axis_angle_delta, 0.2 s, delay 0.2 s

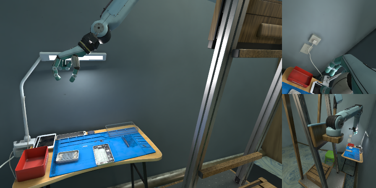R 361 742 359, 1 19 -98, 11 98 19, 33, tips 15 23 124, 24 71 125, 6 71 125, -10 40 66, -21 39 59. Camera -378 722 451, 90 -38 -23, -39 -92 1

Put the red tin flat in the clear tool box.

position: -1.3 8.4 0.1; rotation: 0.18 -0.05 0.98 6.3; gripper: 3.3; thumb: 0.0 0.0 0.0; index: 0.0 0.0 0.0; middle: 0.0 -0.1 0.0; ring: 0.0 0.0 0.0; little: 0.0 0.0 0.0
